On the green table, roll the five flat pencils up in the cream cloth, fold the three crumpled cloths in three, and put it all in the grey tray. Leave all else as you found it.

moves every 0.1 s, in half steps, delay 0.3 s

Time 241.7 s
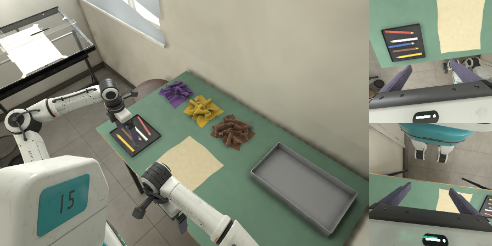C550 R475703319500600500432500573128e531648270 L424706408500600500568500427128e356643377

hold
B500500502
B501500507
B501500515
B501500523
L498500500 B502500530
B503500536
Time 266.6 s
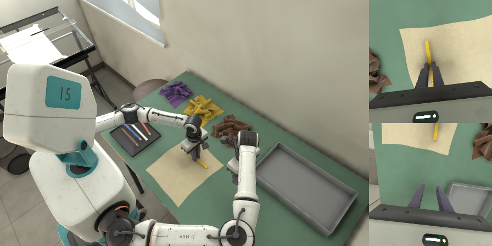C550 R542728363500600500573500569040e524667290 L497757407500600500425500433012e426695431

hold
hold
L500504500500500500510
hold
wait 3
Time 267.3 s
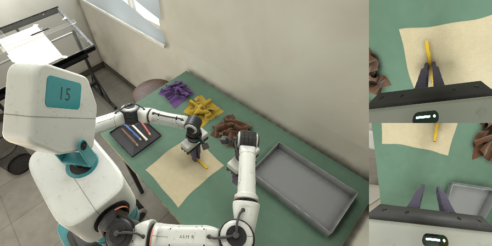C550 R542728363500600500573500569040e524667290 L498758407500600500425500433012e426696431

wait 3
L500502498
L500500498
L498496498
L498490500
L498482502
L496480502
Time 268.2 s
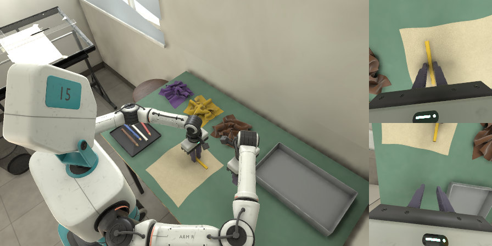C550 R542728363500600500573500569040e524667290 L498758407500600500426500433022e426696431

L489478505
L481478508
L471478511e481488526
L463478514
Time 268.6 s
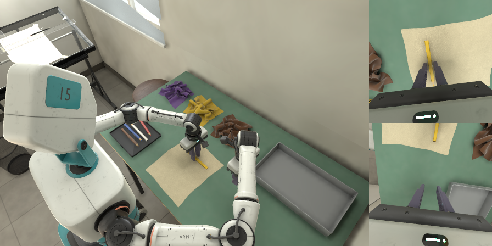C550 R542728363500600500573500569040e524667290 L497755407501600500425500433022e426694432

L454478520
L444480523
L437484526
L431486528
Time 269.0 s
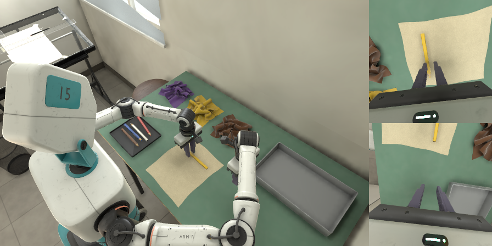C550 R542728363500600500573500569040e524667290 L491750410501600500425501433022e422692438

L425486531e439478548
L419488534e429474549
L418490536e426488541
L414494536
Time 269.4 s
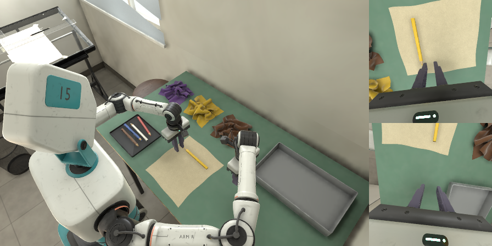C550 R542728363500600500573500569040e524667290 L477746415501600500425501433022e410693447

L412496537
L412498537
L412500537
L412502537
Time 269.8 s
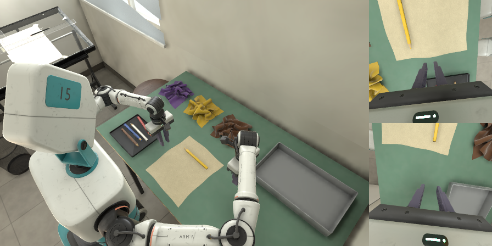C550 R542728363500600500573500569040e524667290 L457743424501600500426501433022e393690457

L415504534
L419506534
L423510531
L429512529
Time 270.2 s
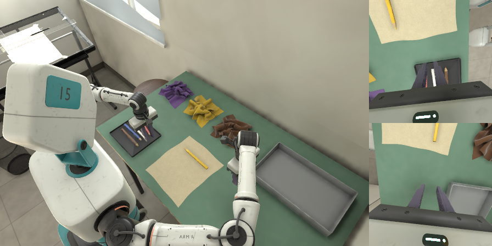C550 R542728363500600500573500569040e524667290 L437743432501600500425501433022e371690462

L437514528
L443516525
L450520520
L460522517
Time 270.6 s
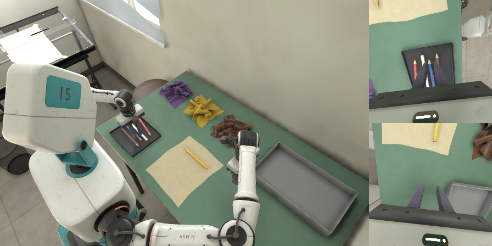C550 R542728363500600500573500569040e524667290 L422745438501600500426501433022e351689461

L471524513
L479524509
L486524504
L494522503
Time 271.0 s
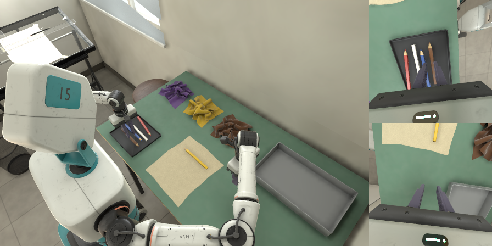C550 R542728363500600500573500569040e524667290 L411749443501600500425500433022e337687457

L498518502
L500514500
L500510500
L500506500
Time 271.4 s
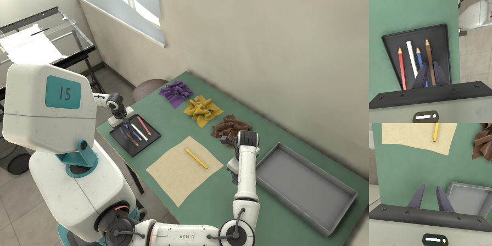C550 R542728363500600500573500569040e524667290 L408755444500600500425500433022e333687455

hold
hold
L500500500500498500497
hold
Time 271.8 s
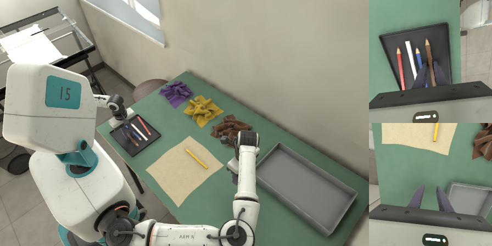C550 R542728363500600500573500569040e524667290 L408757445500600500425500433022e333688455

hold
L500500500500502500497
hold
L500500500500500500497
hold
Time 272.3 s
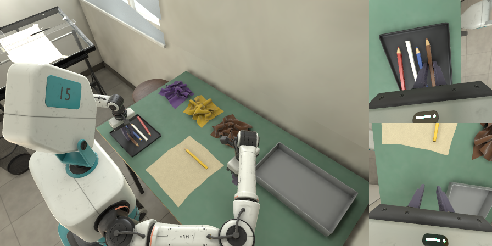C550 R542728363500600500573500569040e524667290 L408757445500600500426500433016e333688455

L500500500500500500497
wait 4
L500498500
L500494500
L500490500
L500486500
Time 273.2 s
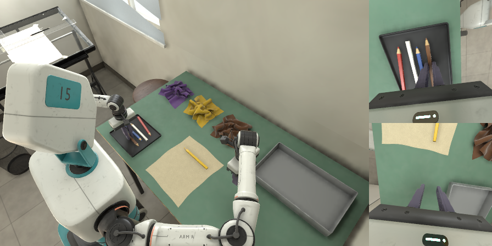C550 R542728363500600500573500569040e524667290 L408757445500600500426500433012e333688455

L502482500
L506478497
L513474494e517492508
L521474491
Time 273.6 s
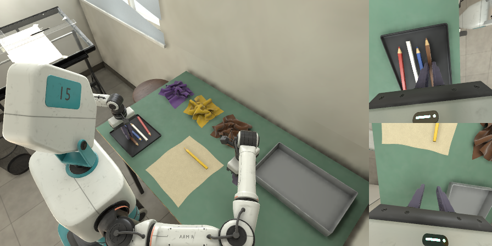C550 R542728363500600500573500569040e524667290 L408755444500600500426500433012e333687455

L531474486
L540476481
L552478478
L559482475
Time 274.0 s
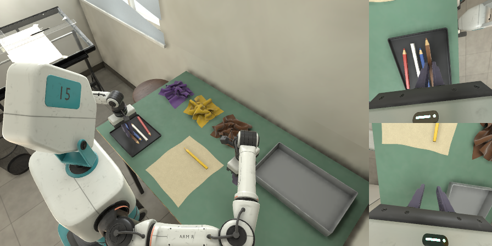C550 R542728363500600500573500569040e524667290 L410750444501600500426501433012e337686457

L567484470
L575486467
L580490464
L584492464500500500500
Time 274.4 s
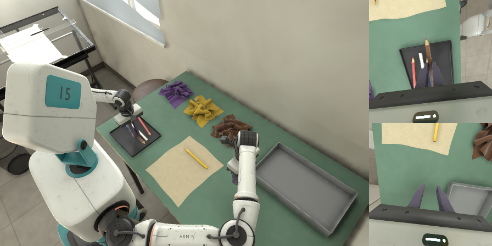C550 R542728363500600500573500569040e524667290 L422745439500600500426500433012e350688461

L586496462e598494492
L588498459e597496484
L590500459e596500476
L590502461
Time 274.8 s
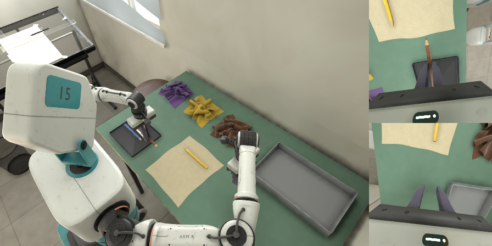C550 R542728363500600500573500569040e524667290 L439742431500600500426500433012e373690462

L588504461
L586506462
L583510466
L577512467
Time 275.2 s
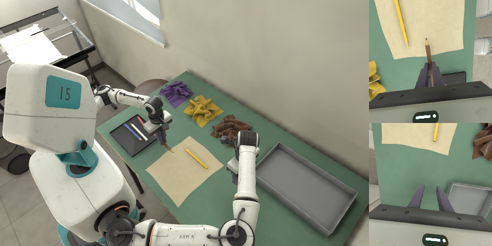C550 R542728363500600500573500569040e524667290 L457742423499600500426499433012e395689457

L571514469
L565518474
L556520477
L546522480
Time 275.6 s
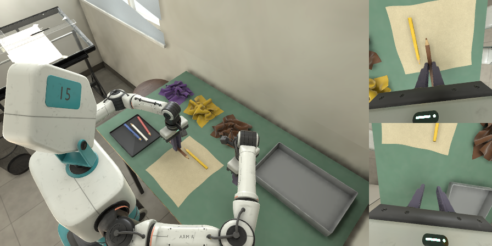C550 R542728363500600500573500569040e524667290 L477744413499600500426499433012e412689447

L535524486
L525526491
L515524494
L510520497
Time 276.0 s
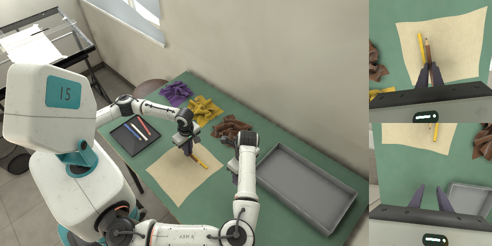C550 R542728363500600500573500569040e524667290 L489748408499600500426499433012e422690438

L504518500
L502514500
L500510500
L500506500
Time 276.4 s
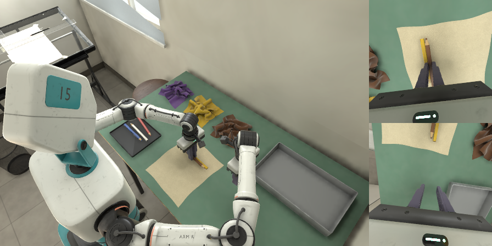C550 R542728363500600500573500569040e524667290 L494753406500600500426500433012e424692435

hold
hold
hold
L500500500500500500508
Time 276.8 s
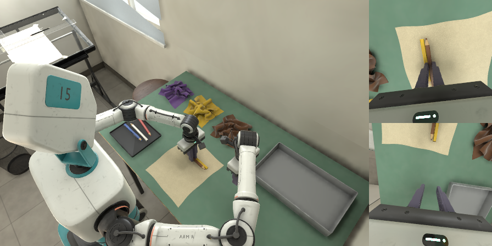C550 R542728363500600500573500569040e524667290 L494756406500600500426500433012e424693434

hold
hold
hold
hold
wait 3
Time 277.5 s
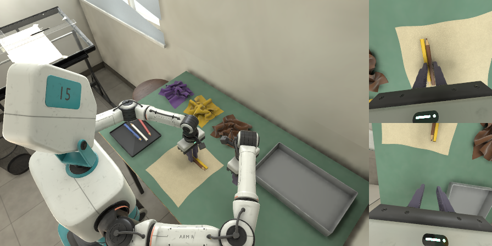C550 R542728363500600500573500569040e524667290 L494756406500600500426500433020e424693434

L500498500
L500494500
L500490500
L498488500
L496484502
L495480505
L487476508e490482515
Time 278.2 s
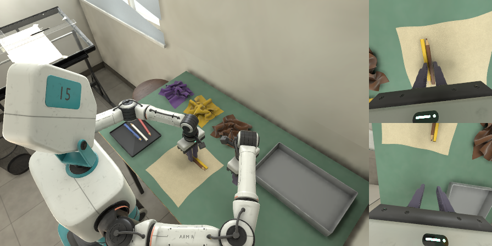C550 R542728363500600500573500569040e524667290 L494755406500600500426500433020e424693435

L479476511
L468476518
L458478523
L449482528
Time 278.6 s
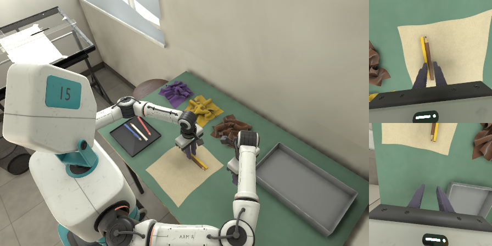C550 R542728363500600500573500569040e524667290 L491750408500600500426500433020e423690437

L442484533
L434486538
L428488541
L423490543500498502500
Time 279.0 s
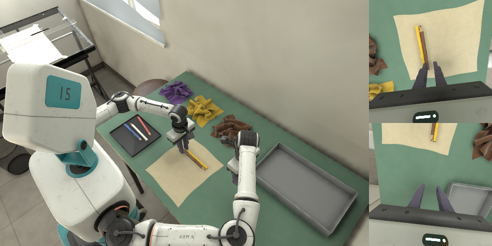C550 R542728363500600500573500569040e524667290 L482745413501600500426501433020e416689444

L419492544
L415494546
L413496549e405494533
L411500549
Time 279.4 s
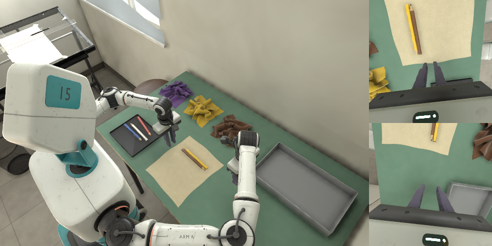C550 R542728363500600500573500569040e524667290 L465742422501600500426501432020e401690454

L413502549
L415506548
L417508548500498502500
L421510544
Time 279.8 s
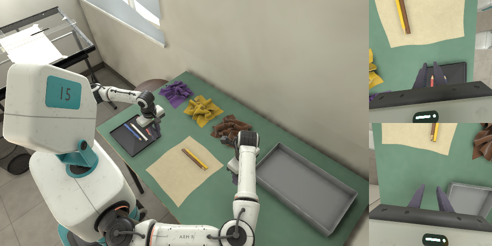C550 R542728363500600500573500569040e524667290 L446742433501600500426501433020e380689461

L426512541
L432514538
L440518533
L447522528
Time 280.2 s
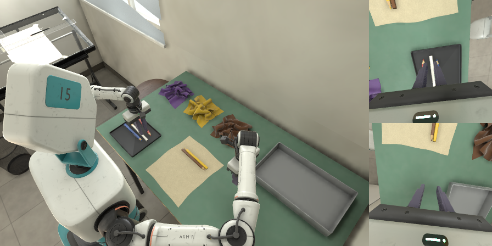C550 R542728363500600500573500569040e524667290 L428744443501600500427501432020e358689462

L457524525
L466526520
L477526513
L487524508
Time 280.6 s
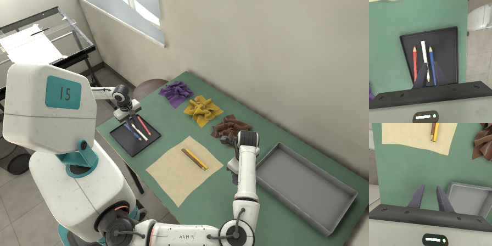C550 R542728363500600500573500569040e524667290 L415748451500600500427500432020e342687459

L493522505
L496520502
L498516500
L500510500
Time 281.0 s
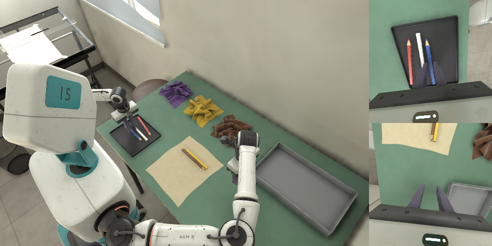C550 R542728363500600500573500569040e524667290 L410754453500600500427500432020e336687456

L498512500
hold
L498512500498498502500
hold
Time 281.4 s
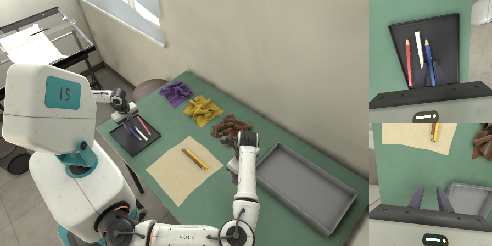C550 R542728363500600500573500569040e524667290 L410755453501600501427501432020e335688456

hold
L498512500498500502497
hold
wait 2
L500510502500500502497
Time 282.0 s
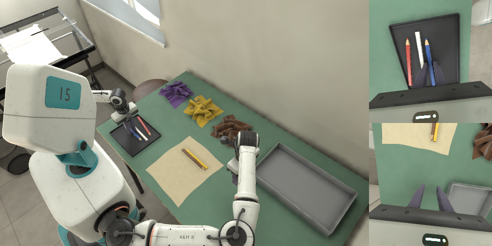C550 R542728362500600500573500569040e524667290 L410756453501600500427501432020e334688456

hold
L500498500500500500497
hold
hold
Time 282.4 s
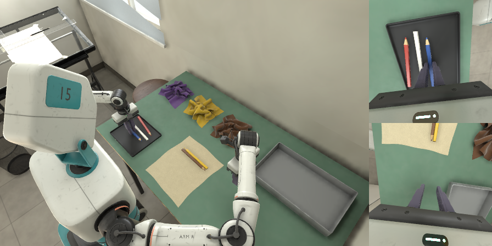C550 R542728363500600500573500569040e524667290 L410757454500600500427500432014e335688456

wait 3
L500498500
L500496500
L500492500
L502488498
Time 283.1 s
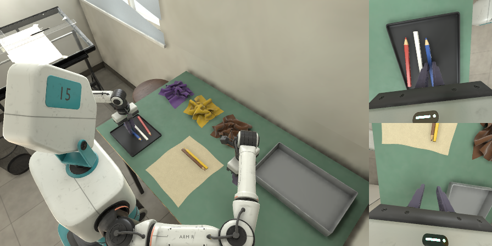C550 R542728363500600500573500569040e524667290 L410757454500600500427500432013e335688456

L504484498
L506480497
L509476495
L515474492e519492508
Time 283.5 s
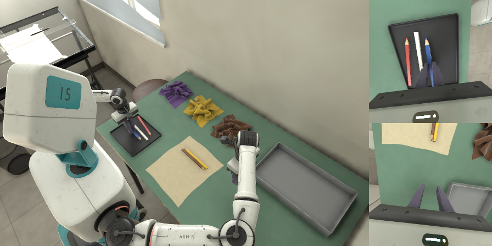C550 R542728363500600500573500569040e524667290 L410755453500600500427500432013e335688456

L525476487
L534476482
L544478477
L553480474
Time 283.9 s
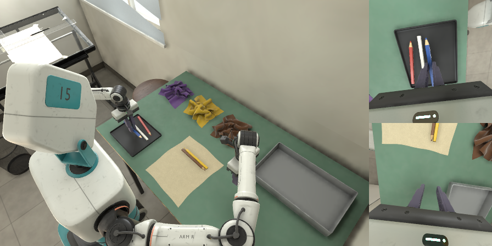C550 R542728363500600500573500569040e524667290 L413749452500600500427500432013e337687457

L561484471
L566486466
L572490461
L576492461500502500500
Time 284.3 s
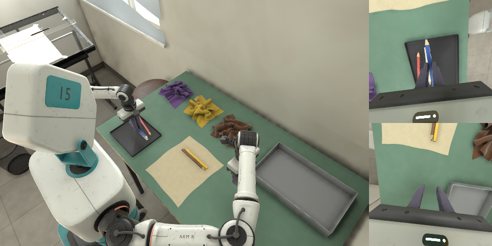C550 R542728363500600500573500569040e524667290 L422745447500600500427500432013e348688460

L580494460e594500497
L584494458e596496491
L583498456e591498485
L585500456
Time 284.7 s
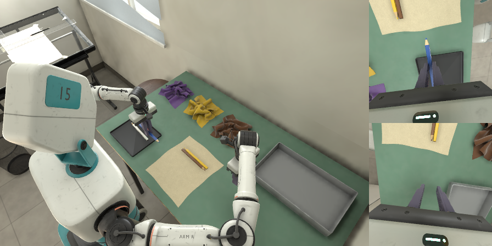C550 R542728363500600500573500569040e524667290 L437743439500600500427500432013e368690462

L585502456
L583504456
L580506458
L578508460500502498500
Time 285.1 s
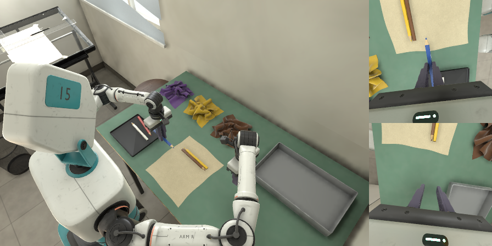C550 R542728363500600500573500569040e524667290 L459742428499600500426499432013e389689459

L574512463
L570514465
L565516468
L557516471
